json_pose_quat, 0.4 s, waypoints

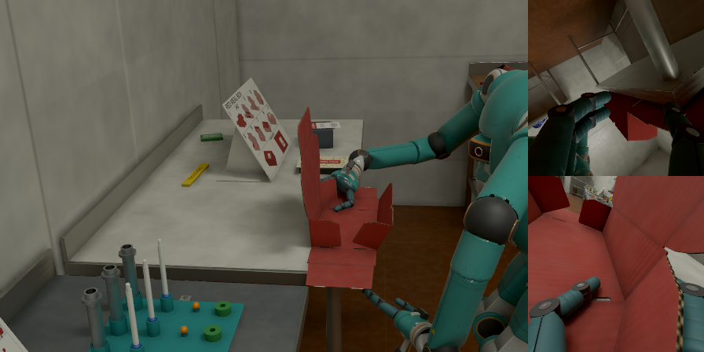R 556 -54 825, 36 90 -25, 87 -24 42, 47, tips 0 -29 144, 12 39 147, -12 32 146. L 382 319 726, 39 -91 -10, 79 28 54, 70, tips 0 72 147, 12 -15 147, -12 -15 147. Base. Camera 436 1627 1548, 17 -92 -35, -99 -16 -5
{"right": {"position": [0.556, -0.054, 0.825], "rotation": [0.221, -0.540, -0.575, -0.573], "gripper": 0.047, "thumb": [0.000, -0.029, 0.144], "index": [0.012, 0.039, 0.147], "middle": [-0.012, 0.032, 0.146]}, "left": {"position": [0.382, 0.319, 0.726], "rotation": [0.642, 0.567, 0.478, -0.194], "gripper": 0.070, "thumb": [0.000, 0.072, 0.147], "index": [0.012, -0.015, 0.147], "middle": [-0.012, -0.015, 0.147]}, "base": [0.000, 0.000, 0.000]}

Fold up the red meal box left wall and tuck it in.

{"right": {"position": [0.557, -0.059, 0.808], "rotation": [0.207, -0.538, -0.586, -0.569], "gripper": 0.051, "thumb": [0.000, -0.035, 0.146], "index": [0.012, 0.034, 0.147], "middle": [-0.012, 0.031, 0.146]}, "left": {"position": [0.383, 0.318, 0.726], "rotation": [0.641, 0.567, 0.479, -0.195], "gripper": 0.080, "thumb": [0.000, 0.083, 0.142], "index": [0.012, -0.014, 0.147], "middle": [-0.012, -0.014, 0.147]}}
